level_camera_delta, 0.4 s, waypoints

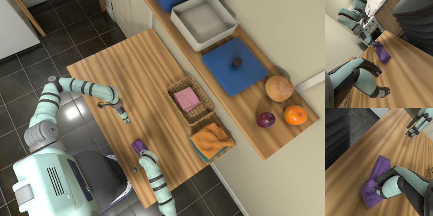R -6 1155 61, 14 90 -41, -28 43 86, 0, tips 12 38 102, 19 47 105, 3 46 105. L -140 1120 300, 0 100 0, -67 0 74, 39, tips 12 -13 104, 18 -65 105, 3 -66 105. Base. Camera 1221, 7 95 31, 100 -8 0

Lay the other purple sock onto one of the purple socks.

R493510526485477493500t504521489i498483492m501492496 L500500500500500500499t500500500i500500500 B500500500
